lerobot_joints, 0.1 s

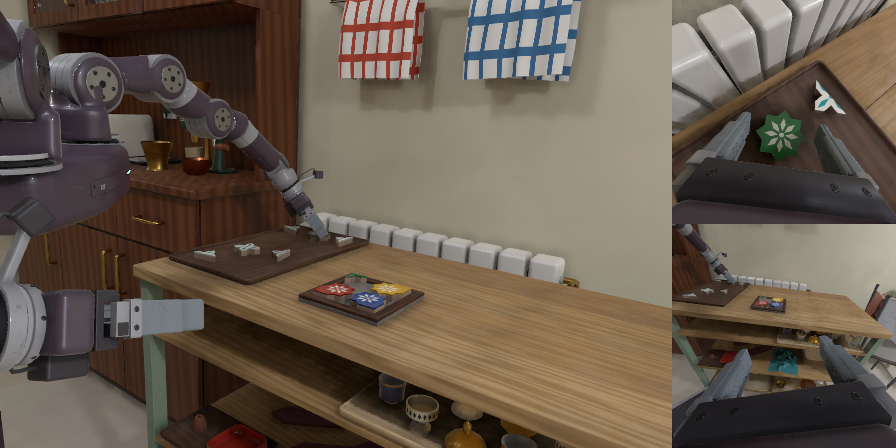R joints 84 71 -8 128 -125 -68 154, 247 -329 911, 70 66 -26, 71 -64 28, 94. L joints 46 83 24 18 45 39 99, 571 570 785, 59 -3 -81, -6 -100 0, 89. Torso joints 727. Base. Camera 324 -826 1120, 20 95 -22, 98 -20 4
{"right_j1.pos": 84.1, "right_j2.pos": 71.3, "right_j3.pos": -8.3, "right_j4.pos": 127.9, "right_j5.pos": -124.7, "right_j6.pos": -68.4, "right_j7.pos": 153.9, "right_grip.pos": 100, "left_j1.pos": 45.7, "left_j2.pos": 82.6, "left_j3.pos": 24.0, "left_j4.pos": 18.2, "left_j5.pos": 45.5, "left_j6.pos": 38.6, "left_j7.pos": 98.8, "left_grip.pos": 95, "t1.pos": 726.8, "forward.pos": 0.0, "left.pos": 0.0, "turn_left.pos": 0.0}

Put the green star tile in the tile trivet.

{"right_j1.pos": 84.1, "right_j2.pos": 71.4, "right_j3.pos": -8.3, "right_j4.pos": 127.9, "right_j5.pos": -124.6, "right_j6.pos": -68.4, "right_j7.pos": 153.9, "right_grip.pos": 100, "left_j1.pos": 45.8, "left_j2.pos": 83.0, "left_j3.pos": 23.7, "left_j4.pos": 18.2, "left_j5.pos": 45.6, "left_j6.pos": 38.4, "left_j7.pos": 98.6, "left_grip.pos": 95, "t1.pos": 726.9, "forward.pos": 0.1, "left.pos": -0.1, "turn_left.pos": 0.0}
